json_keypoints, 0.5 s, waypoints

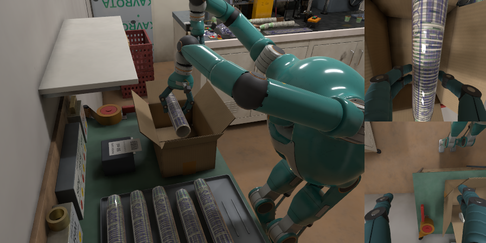R 354 -383 283, 0 -2 -100, 0 100 -2, 126, tips 0 -75 146, 12 74 147, -12 74 147. L 514 -110 187, 22 1 -98, 98 0 22, 46, tips 0 31 145, 12 -32 147, -12 -32 147. Base. Camera 700 753 727, -20 -81 -56, -97 24 0
{"right": {"points": [354.7, -380.9, 403.3, 354.5, -456.3, 284.7, 353.9, -310.3, 281.8], "thumb": [0.0, -74.9, 145.6], "index": [11.5, 73.7, 146.7], "middle": [-11.5, 73.7, 146.7]}, "left": {"points": [487.7, -110.7, 304.3, 546.1, -109.7, 194.3, 481.5, -109.7, 180.0], "thumb": [0.0, 31.4, 145.4], "index": [11.5, -31.8, 146.9], "middle": [-11.5, -32.0, 146.9]}, "base": [0.0, 0.0, 0.000]}

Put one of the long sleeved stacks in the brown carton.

{"right": {"points": [355.4, -380.8, 402.8, 355.2, -456.3, 284.3, 354.7, -310.2, 281.4], "index": [11.5, 73.6, 146.8], "middle": [-11.5, 73.6, 146.8]}, "left": {"points": [492.5, -112.6, 190.9, 553.4, -111.6, 84.4, 504.5, -111.6, 68.8], "thumb": [0.0, 22.0, 143.6], "index": [11.5, -24.1, 145.8], "middle": [-11.5, -24.3, 145.8]}, "base": [0.1, -0.1, 0.000]}
